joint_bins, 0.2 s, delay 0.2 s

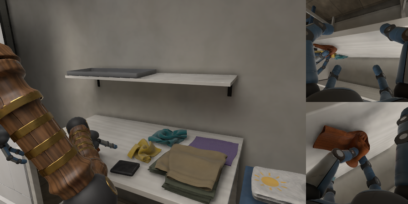R joints 79 34 -123 119 14 -54 20, 581 -18 61, 57 43 -70, 56 43 71, 3, tips 0 -9 180, 123 0 175, 0 14 182, -126 0 173. L joints 79 -36 -27 134 30 -97 -122, 446 261 78, 61 -35 -71, -15 83 -54, 140, tips 0 80 179, 80 0 179, 0 -80 179, -80 0 179. Torso joints 435. Base. Camera -96 -759 545, 85 46 -25, 47 -88 -3

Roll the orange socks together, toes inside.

128 128 128 128 128 128 128 0 128 128 128 128 128 128 128 128 128 128 128 128 128 128 128 128 128 128 128 183 128 128 128 128 128 128 128 128 128 128 128 128 128 128 128 128
